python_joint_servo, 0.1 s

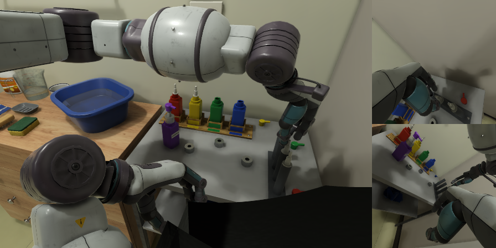R joints 16 -5 -52 138 -67 -115 19, 377 -19 911, 0 -39 -92, 95 -29 12, 50, tips 22 23 154, 30 93 155, 6 93 154. L joints 103 18 -90 106 48 -71 64, 661 -193 973, 0 -1 -100, -87 50 0, 25, tips 21 -35 153, 30 -81 154, 6 -80 154. Torso joints 478. Base. Camera 163 -145 1306, 74 37 -57, 44 -90 -2
right.servo_j([0.285, -0.081, -0.908, 2.414, -1.176, -2.008, 0.330])
right.gripper.move(0.050)
right.move_thumb(0.022, 0.023, 0.154)
right.move_index(0.030, 0.093, 0.155)
right.move_middle(0.006, 0.093, 0.154)
left.servo_j([1.804, 0.313, -1.571, 1.846, 0.832, -1.236, 1.115])
left.gripper.move(0.025)
left.move_thumb(0.021, -0.035, 0.153)
left.move_index(0.030, -0.081, 0.154)
left.move_middle(0.006, -0.080, 0.154)
torso.move(0.478)
base.move(0.000, 0.000, 0.000)

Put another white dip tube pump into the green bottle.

right.move_index(0.030, 0.092, 0.155)
right.move_middle(0.006, 0.094, 0.154)
left.servo_j([1.793, 0.312, -1.576, 1.844, 0.818, -1.231, 1.118])
left.move_thumb(0.021, -0.036, 0.153)
